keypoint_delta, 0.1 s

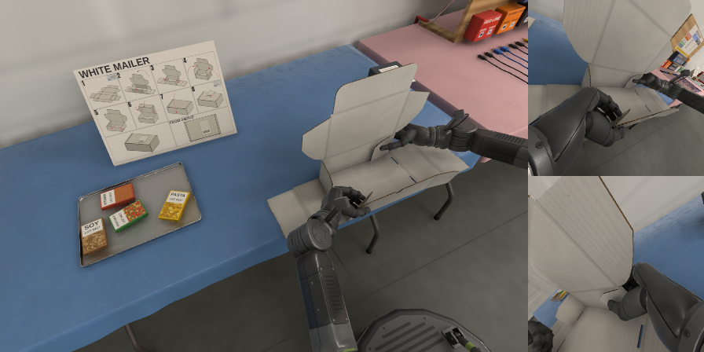R 311 637 626, -87 24 -42, -45 -7 89, 4, tips 14 32 124, 22 52 125, 4 50 125, -11 50 119, -28 88 110. L 212 635 415, 87 45 18, 22 -5 -97, 19, tips 15 -26 124, 21 -61 125, 4 -59 125, -13 -56 122, -28 -59 109. Base. Camera 1454, -5 77 63, 100 6 0

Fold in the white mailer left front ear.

R499503499499501504503502496t493527489i498490496m501484490r500499499l500501500 L502501500499500504501499495t500497500i500502500m500503500r500502500l500502500 B500500500
